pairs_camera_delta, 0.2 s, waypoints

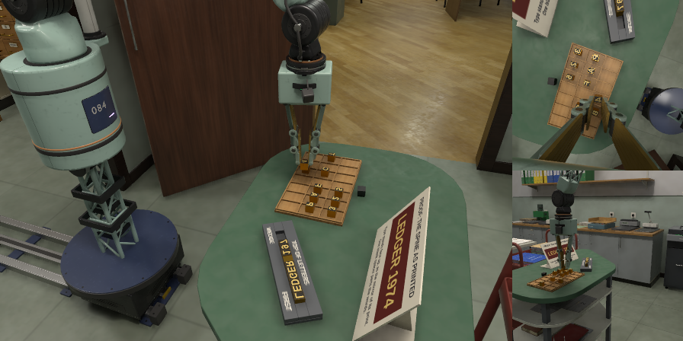R 128 -42 1011, 6 81 58, -98 -5 18, 19. Camera 647, -6 -82 -57

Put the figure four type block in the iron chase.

position x=-20 y=+32 z=-48 rotation rx=-1.3 ry=-3.9 rz=-2.2 grip=-19
